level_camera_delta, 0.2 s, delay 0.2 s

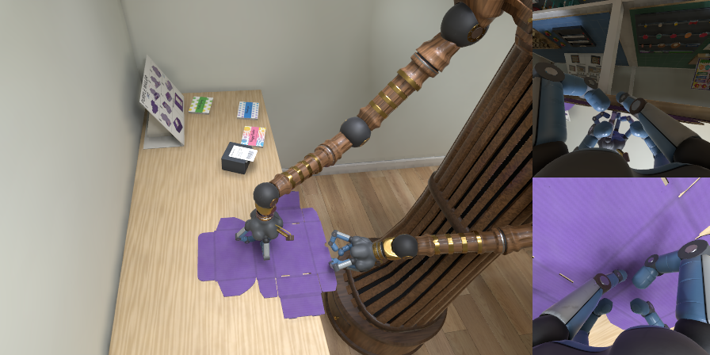R 38 1087 675, 0 100 1, -99 0 -13, 14, tips 0 1 178, 35 0 132, 0 35 132, -34 0 132. L 291 1124 637, -79 60 15, 37 66 -65, 15, tips 0 0 179, 35 0 132, 0 -34 132, -34 0 132. Base. Camera 1107, 3 73 68, 100 -5 0

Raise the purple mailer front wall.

R501507501499500500501t500499502i500500500m500500500r500500500 L496471501500500500501i500500500m500500500r500500500 B500500500
